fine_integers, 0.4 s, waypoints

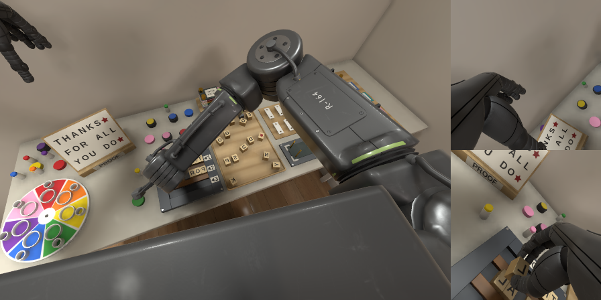R 351 116 81, -5 -1 -100, 95 31 -5, 22, tips 12 22 104, 20 56 106, 5 57 105, -8 36 47, -18 35 42. L 482 261 393, 0 0 -100, -100 0 0, 81, tips 13 10 103, 18 -89 104, 3 -90 105, -11 -90 102, -24 -88 86. Base. Head -13 61. Camera 117 -12 590, 47 -11 -88, -22 -98 0
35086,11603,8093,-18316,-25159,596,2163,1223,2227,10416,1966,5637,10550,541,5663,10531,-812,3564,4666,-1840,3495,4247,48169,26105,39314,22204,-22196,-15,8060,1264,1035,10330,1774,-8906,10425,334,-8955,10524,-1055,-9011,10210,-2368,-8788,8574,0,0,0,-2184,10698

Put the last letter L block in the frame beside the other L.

34055,13576,5987,-20736,-23607,21,722,1367,3303,10155,1898,5122,10388,500,5163,10350,-821,3535,4690,-1805,3460,4325,48151,26095,39306,22210,-22207,-7,8060,1264,1035,10330,1774,-8906,10425,334,-8955,10524,-1055,-9011,10210,-2368,-8788,8574,2,5,0,-2177,10694
